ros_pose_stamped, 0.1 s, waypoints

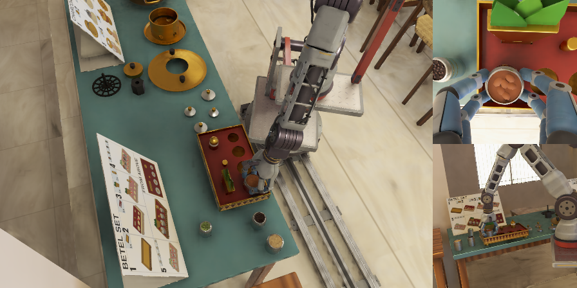R 777 -179 73, 14 -23 -96, -87 -49 -1, 44, tips 19 -30 146, 18 30 146, -18 28 146, -18 -28 146. Base. Camera 1305 -248 1105, -53 -6 -84, -17 99 3
pose: {position: {x: 0.7771, y: -0.1791, z: 0.0730}, orientation: {x: 0.856, y: -0.499, z: 0.118, w: 0.065}}
gripper: {position: 0.0435}
thumb: {thumb_x: 0.0190, thumb_y: -0.0300, thumb_z: 0.1462}
index: {index_x: 0.0184, index_y: 0.0295, index_z: 0.1464}
middle: {middle_x: -0.0184, middle_y: 0.0276, middle_z: 0.1462}
ring: {ring_x: -0.0184, ring_y: -0.0283, ring_z: 0.1463}
base: {forward: 0.0000, left: 0.0000, turn_left: 0.000}

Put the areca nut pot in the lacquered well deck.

pose: {position: {x: 0.7771, y: -0.1791, z: 0.0639}, orientation: {x: 0.856, y: -0.498, z: 0.119, w: 0.065}}
gripper: {position: 0.0286}
thumb: {thumb_x: 0.0185, thumb_y: -0.0245, thumb_z: 0.1447}
index: {index_x: 0.0189, index_y: 0.0215, index_z: 0.1444}
middle: {middle_x: -0.0179, middle_y: 0.0201, middle_z: 0.1442}
ring: {ring_x: -0.0179, ring_y: -0.0207, ring_z: 0.1443}
base: {forward: -0.0005, left: 0.0002, turn_left: 0.000}
